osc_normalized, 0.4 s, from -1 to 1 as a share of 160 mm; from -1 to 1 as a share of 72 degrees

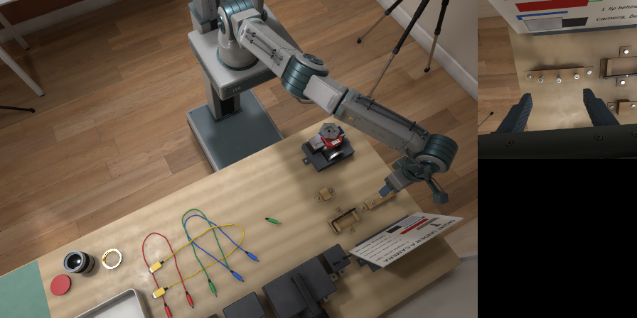R 751 148 965, 0 2 -100, 2 -100 -2, 71. Base. Camera 820 -374 1841, -37 17 -91, 46 89 -2

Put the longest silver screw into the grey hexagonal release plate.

[0.001, 0.001, -0.216, 0.000, 0.000, 0.000, -0.28, 0.000, 0.000, 0.000]
